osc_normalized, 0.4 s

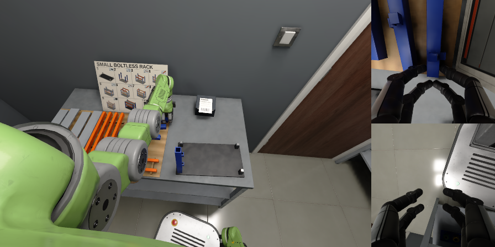R 158 -220 517, -1 -21 -98, -31 93 -19, 40, tips 18 -28 147, 18 28 147, -18 28 147, -18 -28 147. L 605 319 847, -12 -4 -99, 95 28 -12, 23, tips 18 20 146, 18 -20 146, -18 -7 147, -18 7 147. Base. Head 20 55. Camera 101 25 1622, 54 20 -82, 34 -94 0

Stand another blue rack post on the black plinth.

[0.000, 0.000, 0.000, 0.000, 0.000, 0.000, 0.37, 0.000, 0.000, 0.000, 0.000, 0.000, 0.000, 0.000, 0.000, 0.000, 0.000, 0.000, 0.000, 0.000, 0.000, 0.000, 0.000, 0.000, 0.000, 0.93, 0.000, -0.082, -0.035, 0.000, 0.116, -0.054, 0.000, 0.124, -0.069, 0.000, -0.130, -0.068, 0.000, 0.000, 0.000, 0.000, 0.000]
